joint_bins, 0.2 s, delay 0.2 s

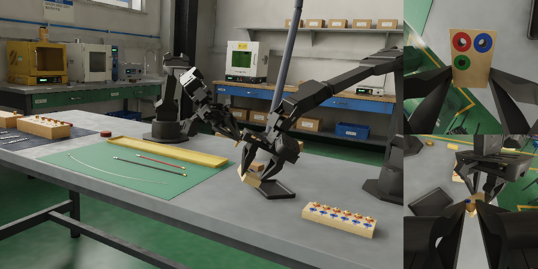R joints 48 39 56 42 47 108, 429 88 987, 5 79 -61, 98 9 20, 13. L joints 34 20 93 13 46 68, 466 160 907, 22 -34 -91, -61 69 -40, 44. Camera 1227 511 1201, -81 -54 -23, -57 82 6

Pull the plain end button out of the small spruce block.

128 117 140 123 135 117 12 127 130 128 126 133 99 131
